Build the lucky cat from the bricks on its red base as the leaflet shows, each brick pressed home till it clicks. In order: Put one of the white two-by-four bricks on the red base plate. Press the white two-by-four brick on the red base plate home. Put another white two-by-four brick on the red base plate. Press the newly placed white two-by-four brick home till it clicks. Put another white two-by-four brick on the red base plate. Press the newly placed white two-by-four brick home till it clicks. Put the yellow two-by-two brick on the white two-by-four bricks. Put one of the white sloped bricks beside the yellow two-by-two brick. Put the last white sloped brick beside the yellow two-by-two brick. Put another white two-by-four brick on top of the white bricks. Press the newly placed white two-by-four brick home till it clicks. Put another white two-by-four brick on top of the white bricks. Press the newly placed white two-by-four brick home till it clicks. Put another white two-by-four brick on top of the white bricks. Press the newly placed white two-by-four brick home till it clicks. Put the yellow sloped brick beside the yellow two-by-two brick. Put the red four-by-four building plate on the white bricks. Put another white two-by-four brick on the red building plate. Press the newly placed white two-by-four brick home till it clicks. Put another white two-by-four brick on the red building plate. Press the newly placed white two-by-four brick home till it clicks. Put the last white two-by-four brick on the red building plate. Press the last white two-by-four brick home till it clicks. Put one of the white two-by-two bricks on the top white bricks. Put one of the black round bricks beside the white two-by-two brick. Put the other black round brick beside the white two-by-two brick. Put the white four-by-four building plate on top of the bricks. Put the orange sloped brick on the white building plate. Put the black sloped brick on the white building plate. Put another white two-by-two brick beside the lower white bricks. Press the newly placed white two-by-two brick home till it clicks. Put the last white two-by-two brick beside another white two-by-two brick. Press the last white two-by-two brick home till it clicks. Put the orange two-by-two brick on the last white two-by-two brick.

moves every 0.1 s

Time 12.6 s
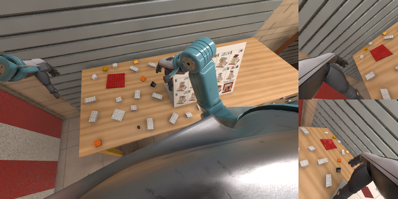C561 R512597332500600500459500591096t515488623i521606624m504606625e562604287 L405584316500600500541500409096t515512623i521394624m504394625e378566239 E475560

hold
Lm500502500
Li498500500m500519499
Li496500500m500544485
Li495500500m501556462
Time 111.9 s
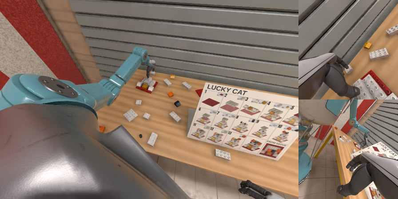C553 R583627237490598514444483581060t515510625i521584626m504585625e582581145 L499628410500600500454500411045t515493624i515410625m507457574e449589328 E545552

Lt500503500
L500499499t500503500i500499500
L503496493500502500500t500505500i500496500
L506493486500505500500
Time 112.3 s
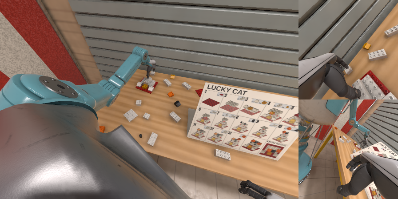C553 R583627237490598514444483581060t515510625i521584626m504585625e582581145 L499627408500600500452500412050t515498624i515408625m507457574e449590328 E545552

L512493473500514500500
L517494463500523500500
L519497456500530500500
L520499454499534500500
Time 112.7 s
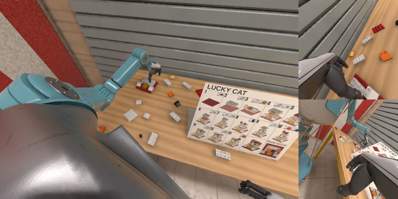C553 R583627237490598514444483581060t515510625i521584626m504585625e582581145 L506625392500600501425501434053t515500624i515407625m507457574e443593324 E545552

L520500454499535500500
L520501455499536500500
L519501455499536500500
L519502455499536500500
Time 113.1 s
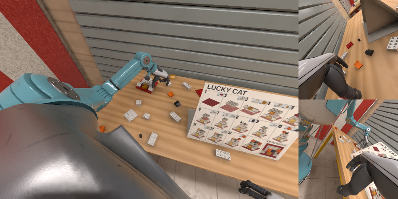C553 R583627237490598514444483581060t515510625i521584626m504585625e582581145 L514625373500600501402500480053t515500624i515407625m507457574e440593323 E545552

L520502455499536500500
L520503456499536500500
L520503456499536500500
L520504455499536500500
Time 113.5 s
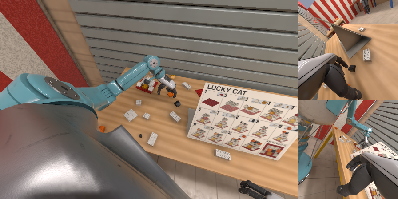C553 R583627237490598514444483581060t515510625i521584626m504585625e582581145 L523626354500600501405499532053t515500624i515407625m507457574e444593324 E545552

L521505454499536500500
L521506453499535500500
L520506456499531500500
L517508461499525500500
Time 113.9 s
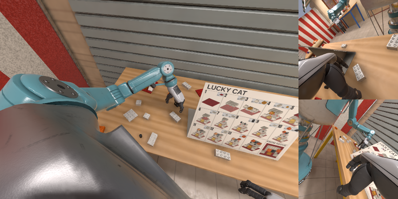C553 R583627237490598514444483581060t515510625i521584626m504585625e582581145 L531629335500600500431500572053t515500624i515407625m507457574e454593324 E545552

L512509472500515500500
L508509483500506499500e509506492
L504506493
hold
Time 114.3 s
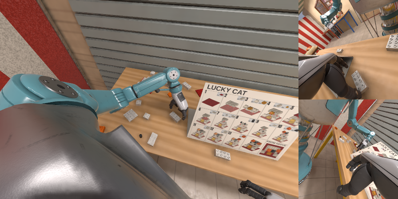C553 R583627237490598514444483581060t515510625i521584626m504585625e582581145 L534632328500600500438500579053t515500624i515407625m507457574e458595322 E545552

L500500500500500500500
hold
L499501500
L498507500500501501500
L497513501
